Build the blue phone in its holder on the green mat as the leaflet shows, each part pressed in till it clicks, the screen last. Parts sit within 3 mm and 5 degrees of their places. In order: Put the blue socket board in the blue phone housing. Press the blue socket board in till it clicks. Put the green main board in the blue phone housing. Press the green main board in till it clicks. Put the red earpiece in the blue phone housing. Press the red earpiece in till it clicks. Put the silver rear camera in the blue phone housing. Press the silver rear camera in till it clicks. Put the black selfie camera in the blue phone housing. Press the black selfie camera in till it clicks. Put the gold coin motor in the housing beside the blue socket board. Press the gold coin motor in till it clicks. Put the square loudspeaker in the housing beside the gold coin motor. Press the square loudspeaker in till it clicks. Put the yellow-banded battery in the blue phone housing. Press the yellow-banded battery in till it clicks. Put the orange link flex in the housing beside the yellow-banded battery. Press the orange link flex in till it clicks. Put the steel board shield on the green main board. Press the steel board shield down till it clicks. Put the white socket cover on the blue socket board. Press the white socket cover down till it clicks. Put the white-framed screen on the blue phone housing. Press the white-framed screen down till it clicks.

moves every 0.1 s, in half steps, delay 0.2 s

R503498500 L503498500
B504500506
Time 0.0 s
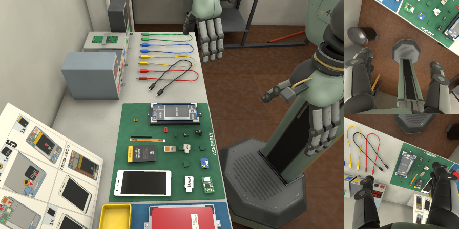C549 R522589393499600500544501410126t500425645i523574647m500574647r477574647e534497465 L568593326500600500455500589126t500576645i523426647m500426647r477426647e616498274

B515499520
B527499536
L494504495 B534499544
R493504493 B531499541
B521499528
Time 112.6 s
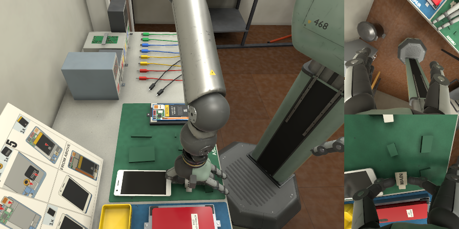C549 R518655315500600500600500494024t500478629i523601631m500520631r477602629e510545381 L586593292500600500443500582126t500576645i523426647m500426647r477426647e649503257

Rt500501500m500499500
Rt500500499i500501499m500497499r500498502
Ri500499500r500496503
Rt500501498m500496498r500495504
hold
Rt500502499i500502499m500497499r500497503
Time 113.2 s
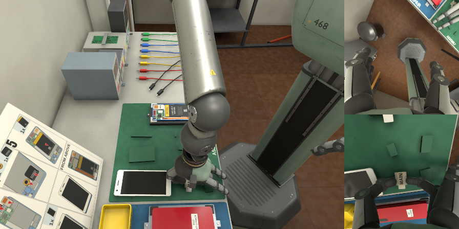C549 R518655315500600500600500494017t500480630i523599632m500516631r477601631e510545381 L586593292500600500443500582126t500576645i523426647m500426647r477426647e649503257

hold
R500490503
R500476503i500501499r500501499
R498462511i500499501
R492456526500498500500
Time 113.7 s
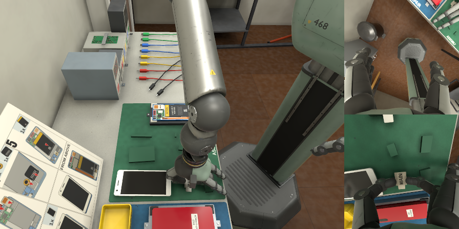C549 R518654315500600500600500494017t500480629i523598633m500516631r477597634e510545381 L586593292500600500443500582126t500576645i523426647m500426647r477426647e649503257

R482464549500498497500
R472482577500496497500i500500499
R465496599500496497500e461482586
R464500606500496497500e465484590
R466498605500496497500e471488593
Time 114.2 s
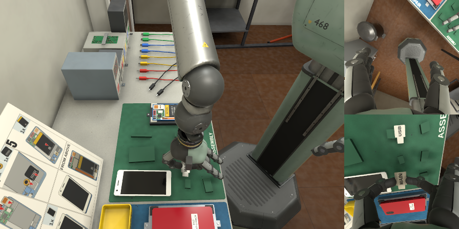C549 R514646325501600500600499495017t500480629i523597634m500516631r477595635e504539392 L586593292500600500443500582126t500576645i523426647m500426647r477426647e648503257

R466500605500494497500e477492596
R464500606500494497500e482492598
R464498603500496497500e489494594
R464500603501496499500e495498591
R465502602501496499500e499510595
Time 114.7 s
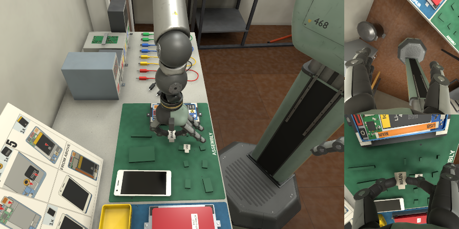C549 R504646354504600500600496500017t500480629i523594637m500516631r477595635e497535419 L586593292500600500443500582126t500576645i523426647m500426647r477426647e648502257

R473510584500496497500e503524579
R479524560
R490524534
R496512513
hold
